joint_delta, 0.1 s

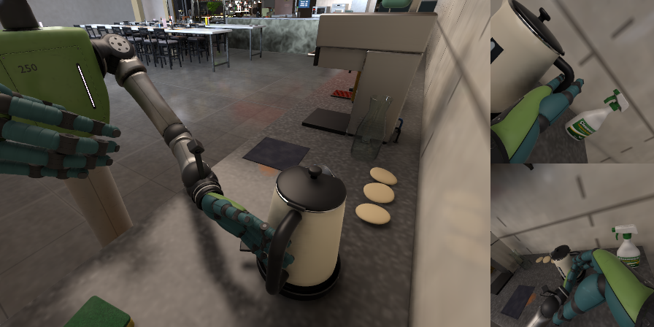R joints 58 43 -22 103 81 -74 65, 579 -161 357, -1 85 -52, 100 -2 -6, 96, tips 15 -12 123, 21 106 124, 4 106 125, -13 107 122, -28 104 102. L joints 43 0 -39 68 4 -16 111, 738 -115 153, 38 -92 -4, -92 -38 0, 47, tips 68 -88 87, 35 -146 93, 6 -154 102, -23 -148 93, -50 -124 81. Camera 888 -272 470, -44 70 -56, 85 53 -1

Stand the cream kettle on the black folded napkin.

R500500500500500500500500 L564478477386484549550501t500500500i500500500m500497495r500500500l500500500
